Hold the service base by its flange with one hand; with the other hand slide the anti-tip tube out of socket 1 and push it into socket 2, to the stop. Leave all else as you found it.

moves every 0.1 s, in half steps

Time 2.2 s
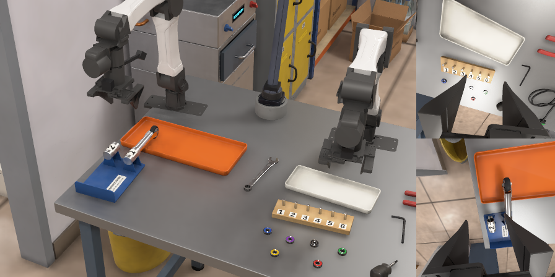C535 R442764672501600500594499467075 L588766598499600501595501468075

R500500500500500500465 L500500500500500500473
R499502477496512499500 L470498505497498509500
R497506442489532499500 L423494515492496523500
R495510409485552498500 L375492528489496539500
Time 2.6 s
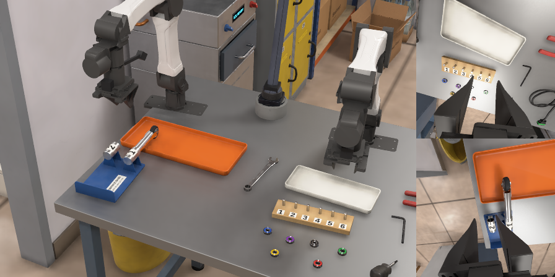C535 R442764671501600500593498464040 L586766599497600500595503468048

R489514384482568497500 L331490543488498550500
R489520368482578495500 L302484557488500558500
R489522363482584495500 L287478563490500564500
R494522364483590493500 L280478568491500567500
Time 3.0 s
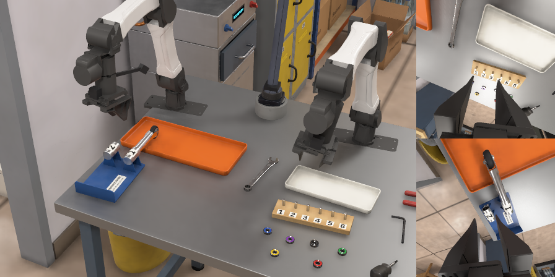C535 R440766659501600494581496442040 L566766605481598498592517465048

R496524363485592492500 L277482573494500569500
R494526364488594493500 L274482576496500568500
R492530364488596493500 L273480578496502570500
R489534368490596495500 L273490578500502567500
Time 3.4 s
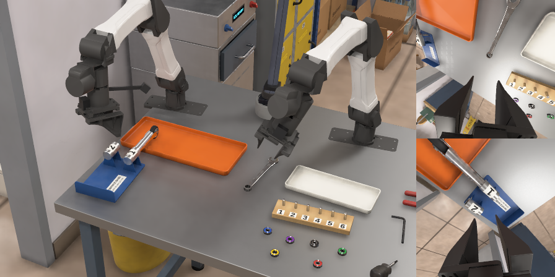C535 R438769642500599489552490415040 L536767618455589498583540461048

R485538371491598497500 L275504578502502566500
R484540373493598498500 L277514579505502563500
R484544373493598498500 L278518581505502563500
R485546375493596498500 L286530580506502559500
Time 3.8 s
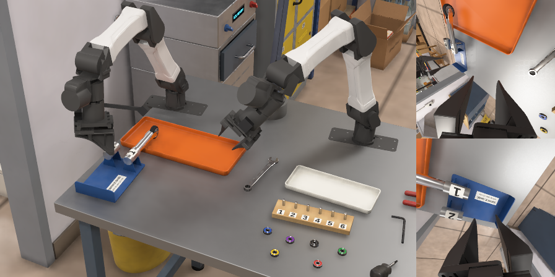C535 R437774627497599487516487402040 L510768630435576500569559458048

R486550379494594495500 L300544578506500553500
R492550394499586496500 L322544575505498544500
R497550415505578494500 L343534569506498540500
R501546435506566494500 L367524558504498534500
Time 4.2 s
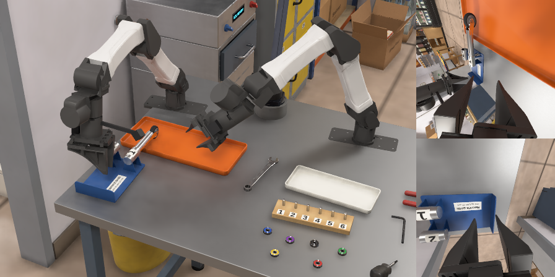C535 R436780614495599487482486403040 L488774641423564505556571458048

R504540451507554496500 L394516543504498528500
R505532467507542496500 L419512529
R502524479 L442508516502496514500
R502518485 L458500505
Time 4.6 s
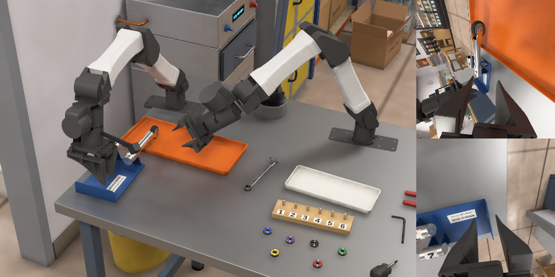C535 R436783609495599489465488407040 L479777647419558507551576459048

L468494497
hold
hold
R504516499506502498500
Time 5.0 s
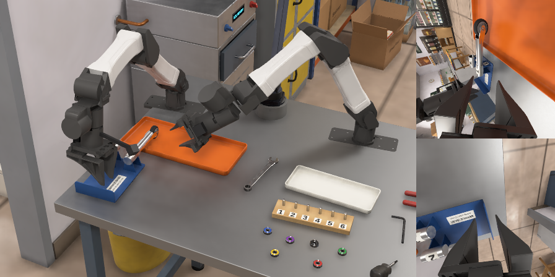C535 R436783608495599489462488408040 L478777647418557506550577460048

R498534507512500492500
R493556512519496486500
R490574514522496483500
R489586512522496483500
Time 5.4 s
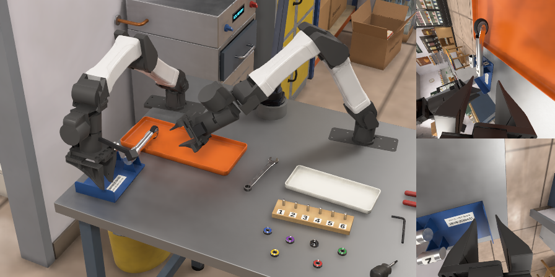C535 R435787608498600493462493408040 L478777647418557506550577460048

R491582511521498485500
R492568509
R495548504
R496532501505498494460
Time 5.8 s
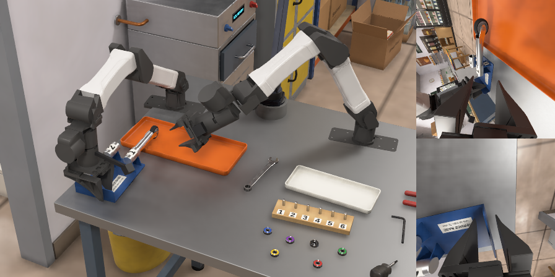C535 R434795608501600500462500407040 L478777647418557506550577460048

hold
hold
R499516502503500497500
hold
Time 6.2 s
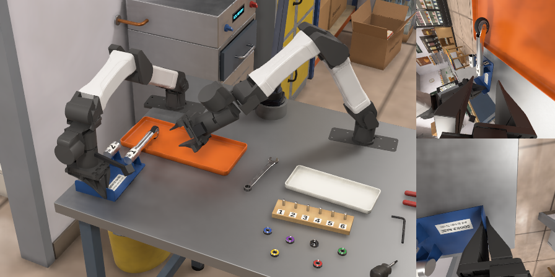C535 R433795608501600499463500407003 L478777647418557506550577460048

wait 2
R501522502507514496500
R502522499508526498500
R503524497510536499500
R504528493511544501500
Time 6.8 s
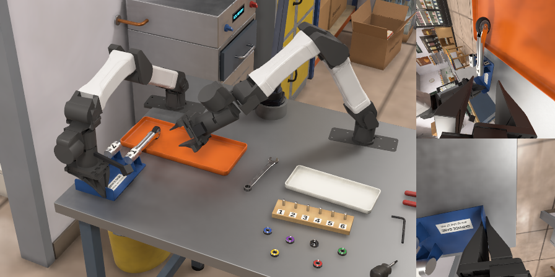C535 R433795608501600500461501408003 L478777647418557506550577460048

R502528487509550501500
R500526481507552502500
R499524475505552503500
R500522473503548503500
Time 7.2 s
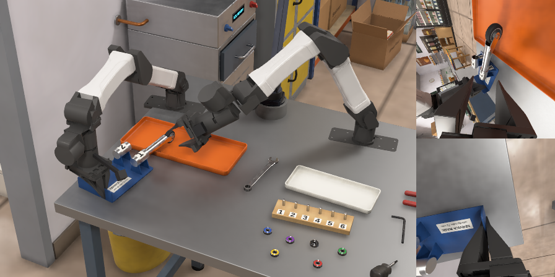C535 R433796608502600504444504417003 L478777647418557506550577460048

hold
R504522480501526504500
R506524486501510502500
R507524489501496502500
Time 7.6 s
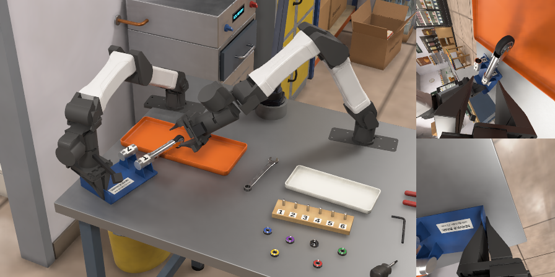C535 R433796607502600504437504423003 L478777647418557506550577460048

R507522489501492502500
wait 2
L469512495500502508500
L454528493500506513500
L441546497502506514500
L434560502504506511500
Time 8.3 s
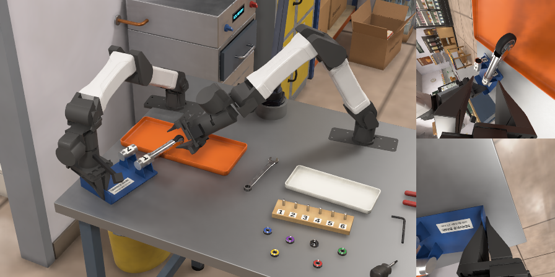C535 R433796607502600504438504422003 L475779646417555506548578459048

L432564502504504507500
L434558502502500506500
L441546506502500501500
L452540508501498498500
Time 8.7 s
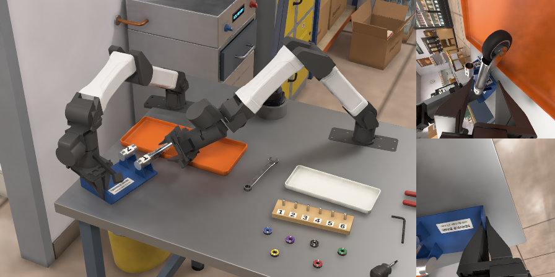C535 R433796607502600504438504422003 L469788646417555508548578460048

L464530507503498497500
L474526504503498495460
L484522503503498495460
L490520501503498495461
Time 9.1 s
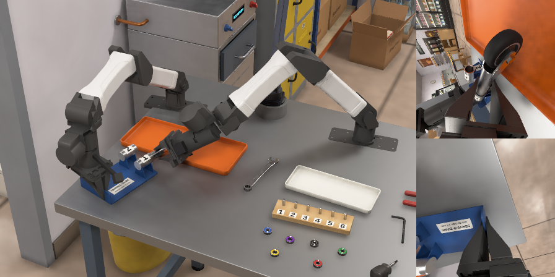C535 R433796607502600504438504422003 L464789647416554509547579460022

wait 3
R499536490501498504500 L504490528503502503500
R492546488502498506500 L513460555505506511500
R492548488 L525454574506508513500
L538454589507508510500
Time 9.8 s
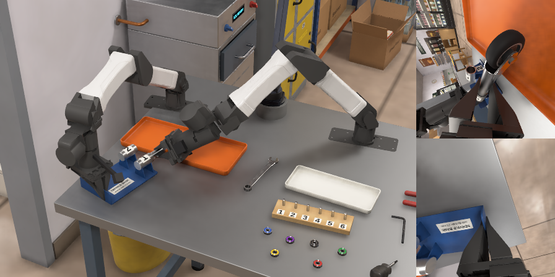C535 R433796607502600504438504422003 L465789649416553509546579461021

R492548488 L544456595
L538458591506504506500
L525460580506498506500
L508462573506492505500
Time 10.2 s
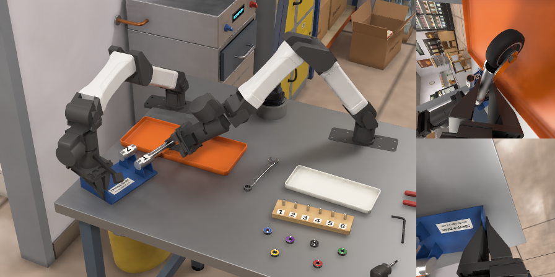C535 R433796607502600504438504422003 L472789658417555511548579462021

L480476565504486501500
L453482546504480499500
L437480532504478501500
L425480529504478501500
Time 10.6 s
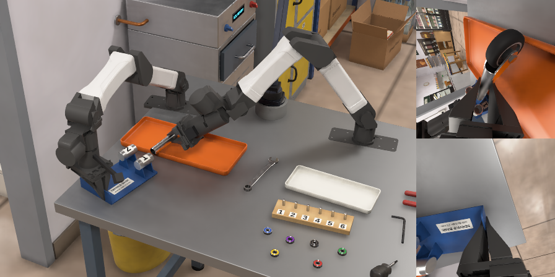C535 R433796607502600504438504422003 L472790668419558510552578465021

L420484527
L432494525504488501500
L450502509504496501500
L464502490501502502500
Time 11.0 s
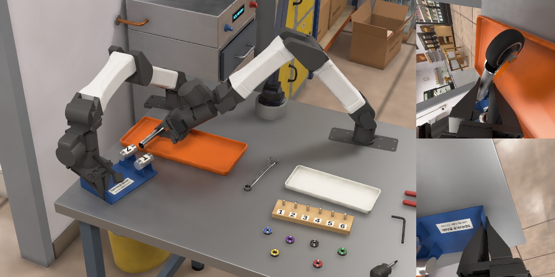C535 R433796607502600504438504421003 L463788672418557506553579468021

L473496479
L477490480
L482486482500504506500
hold
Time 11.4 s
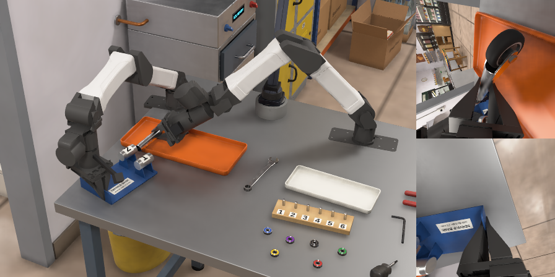C535 R433796607502600504438504421003 L461789669419558506553578468021

L486486494
hold
L485488498
R495548491504498505500 L480484489500502508500
R499548496506498505500 L473480479499500511500
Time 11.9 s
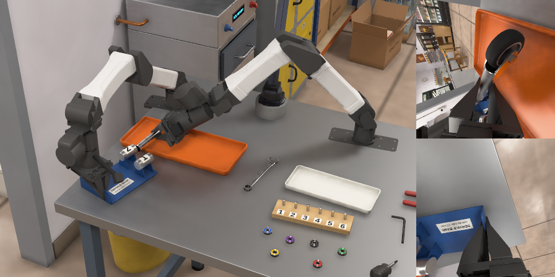C535 R433796607502600504438504421003 L461789669419558506553578468021

R502548499507498504500 L468474472498498513500
R506548505509496501500 L465466467497498518500
R509550508513496500500 L454446460494494527500
R512550511 L445426458490494535500
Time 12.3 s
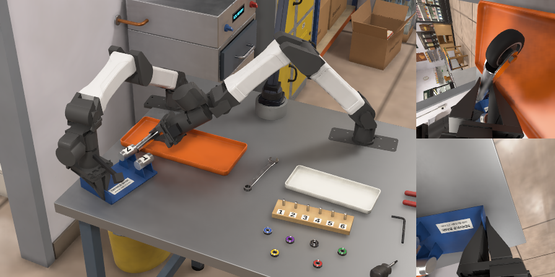C535 R433796607502600504438504421003 L460788666418557505552579468021

L443420470489496539500
R512550513515496500500 L441416478490500541500
L440414487490502541500
L441414493491504540500
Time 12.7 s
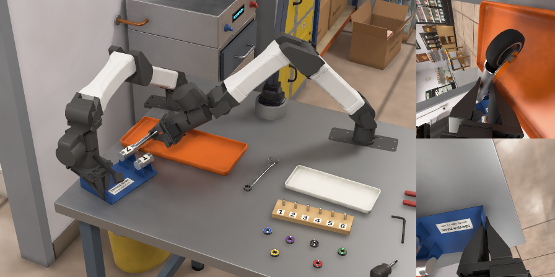C535 R433796607502600504439504421003 L459788666416555506550580468021

L444416494
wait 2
L448426445486490536500
L448438407482484531500
L455454407482488524500
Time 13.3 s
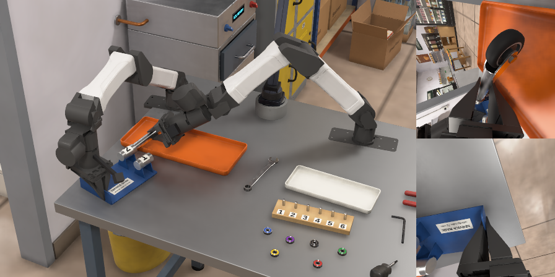C535 R433796607502600504439504421003 L458788666416554506549581467021

L460468416487494519500
L464474430490502514500
L468478443493506511500
L464480444495504510500
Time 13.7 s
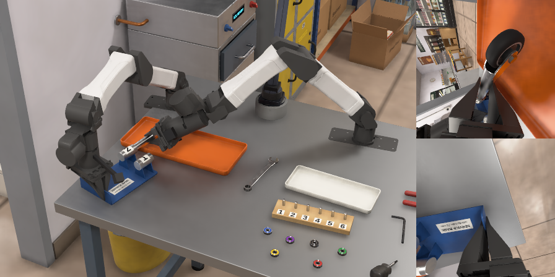C535 R433796607502600504438504421003 L456789662415553507547580464021

L462482445495504510500
L462482445
L463480442495498510500
L463472434493494512500
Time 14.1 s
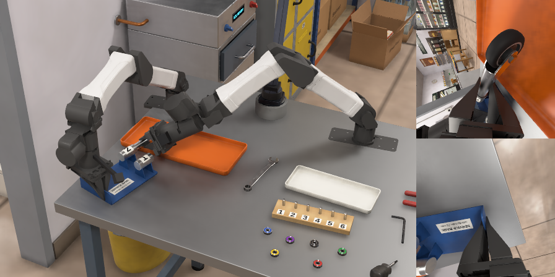C535 R433796607502600504438504421003 L452789658415552509546581463021

L463466428490490516500
L468464430
L469464432
L469464434489486518500
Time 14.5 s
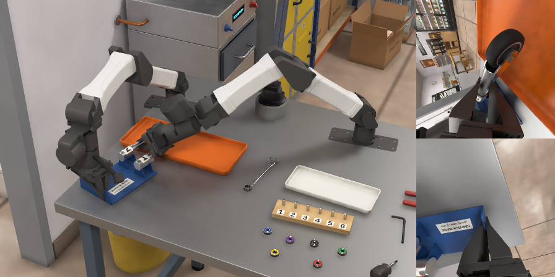C535 R433796607501600503439504421003 L451789656416553510546581463021

hold
hold
R507526508508498500500 L486482467495492510521
R502506501502500499537 L497496490499498502500
